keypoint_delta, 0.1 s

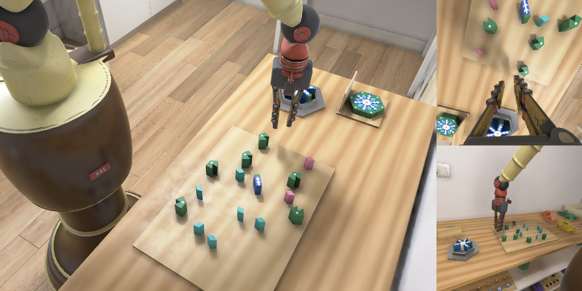R 178 671 716, 1 100 1, -99 0 16, 24. Camera 773, 0 74 68, 100 -1 0

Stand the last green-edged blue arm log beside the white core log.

R473500438499500502498500493
